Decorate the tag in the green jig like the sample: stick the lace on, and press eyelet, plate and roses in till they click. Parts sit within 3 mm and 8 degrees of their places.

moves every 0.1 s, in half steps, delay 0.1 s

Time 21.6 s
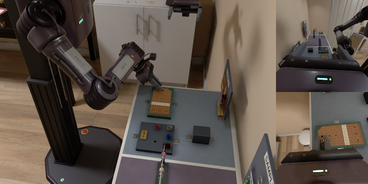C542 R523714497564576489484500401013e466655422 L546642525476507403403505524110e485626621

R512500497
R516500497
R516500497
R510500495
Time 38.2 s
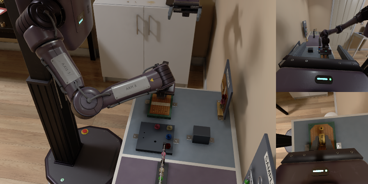C542 R524717487508585553599500485020e456655411 L546642524476507403403505524110e485626621

R498500500500502500510
R498500500500502500507
R498500500500500500500
hold
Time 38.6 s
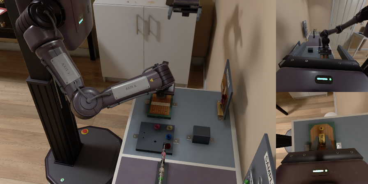C542 R524717487509585553599500484020e456655410 L546642524476507403403505524110e485626621

hold
hold
hold
hold
R496486498500500500505
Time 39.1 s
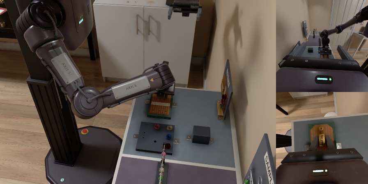C542 R524717487508585552599500484027e456655411 L546642525476507403403505524110e485626621

R497476494500502500500
R500472478502514498500
R500474458502528498500
R502480434504542496500
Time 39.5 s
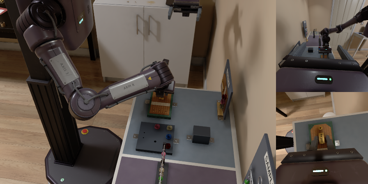C542 R524713484513584552597500477031e455654408 L546642525476507403403505524110e485626621

R504486413503554494500
R503494399503564494500
R504498391505568493500
R506498387505570493500
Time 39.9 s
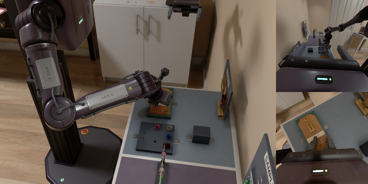C542 R526710464537582543578497437032e438652397 L546642524476507403403505524110e485626621

R504498387505572493500e423482473
R502500387503570494500e432482480
R502500387503570494500
R501500394503566492500
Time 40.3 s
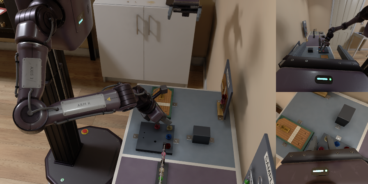C542 R527710436560578515527498404032e418646389 L546642524476507403403505524110e485626621

R498504406503556494500
R497504424502546496500
R497504444502536496500
R499504464502522498500
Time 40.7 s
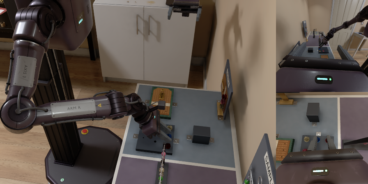C542 R527711420565576495494499400032e413644388 L546642524476507403403505524110e485626621

R498504478500512500500
R497500488500508498500
R498500496
hold
